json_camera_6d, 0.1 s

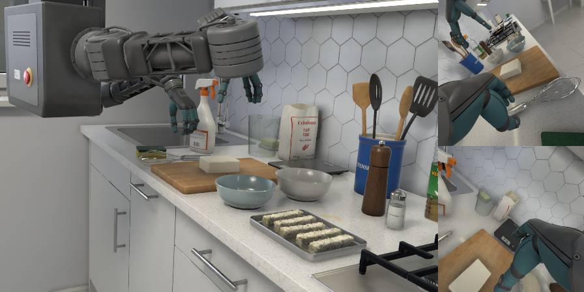R 51 -135 1317, -6 98 20, 78 -8 62, 96, tips 15 -12 123, 21 106 124, 4 106 125, -13 107 122. L -129 -53 1522, -6 98 19, -69 -17 70, 32, tips 15 -23 124, 21 -70 126, 4 -70 125, -13 -71 122. Base. Camera 1269, 6 -98 -20
{"right": {"position": [0.051, -0.135, 1.317], "rotation": [-0.617, -0.189, 0.764, 0.784, -0.077, 0.615], "gripper": 0.096, "thumb": [0.015, -0.012, 0.123], "index": [0.021, 0.106, 0.124], "middle": [0.004, 0.106, 0.125], "ring": [-0.013, 0.107, 0.122]}, "left": {"position": [-0.129, -0.053, 1.522], "rotation": [-0.722, 0.089, -0.687, -0.690, -0.173, 0.703], "gripper": 0.032, "thumb": [0.015, -0.023, 0.124], "index": [0.021, -0.070, 0.126], "middle": [0.004, -0.070, 0.125], "ring": [-0.013, -0.071, 0.122]}, "base": [0.000, 0.000, 0.000]}

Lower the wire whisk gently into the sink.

{"right": {"position": [0.051, -0.135, 1.317], "rotation": [-0.617, -0.190, 0.763, 0.784, -0.077, 0.615], "gripper": 0.096, "thumb": [0.015, -0.012, 0.123], "index": [0.021, 0.106, 0.124], "middle": [0.004, 0.106, 0.125], "ring": [-0.013, 0.107, 0.122]}, "left": {"position": [-0.116, -0.049, 1.504], "rotation": [-0.821, 0.067, -0.567, -0.569, -0.182, 0.802], "gripper": 0.032, "thumb": [0.015, -0.023, 0.124], "index": [0.021, -0.070, 0.125], "middle": [0.004, -0.071, 0.125], "ring": [-0.013, -0.071, 0.122]}, "base": [0.000, 0.000, 0.000]}
